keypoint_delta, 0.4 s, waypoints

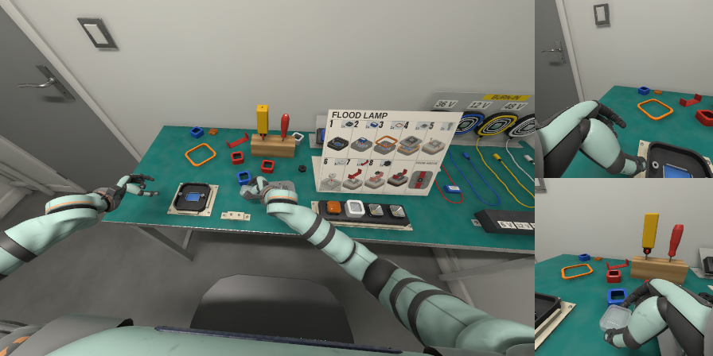R -71 526 336, -67 73 13, 20 0 98, 22, tips 13 15 105, 13 62 105, 5 36 58. L -373 479 322, 58 72 38, 55 0 -83, 33, tips 13 -8 104, 13 -71 105, 5 -36 63. Base. Camera 597, 0 81 59, 100 0 0

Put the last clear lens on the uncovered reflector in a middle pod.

R560453493502500513496500484t501515497i501486497m500500497 L500500500503500496498500504t500500500i500500500m500500500 B500500500
